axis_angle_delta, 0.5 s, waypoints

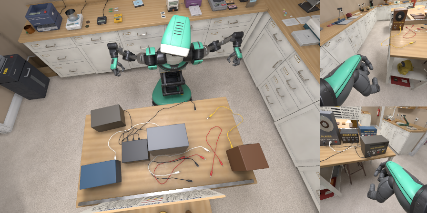R 250 -462 155, 28 40 -87, 82 -57 0, 14, tips 17 27 106, 18 67 108, 6 43 74, -10 40 66, -21 39 60. L 274 456 138, 25 -42 -87, -86 -51 0, 15, tips 17 -26 106, 17 -68 107, 6 -43 75, -10 -40 66, -21 -39 59. Base. Camera 1047 -177 1110, -43 0 -90, 11 99 -5

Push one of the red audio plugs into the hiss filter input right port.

right position: 0.1 0.0 0.0; rotation: 0.09 0.89 -0.45 0.1; gripper: 1.4; thumb: 0.0 0.0 0.0; index: 0.0 0.0 0.0; middle: 0.0 0.0 -0.1; ring: 0.0 0.0 0.0; little: 0.0 0.0 0.0
left position: 0.0 0.0 0.0; rotation: 0.05 1.00 0.00 0.1; gripper: 1.5; thumb: 0.0 0.0 0.0; index: 0.0 0.1 0.0; middle: 0.0 0.0 -0.1; ring: 0.0 0.0 0.0; little: 0.1 0.0 0.0
base: 5.4 -2.8 0.0
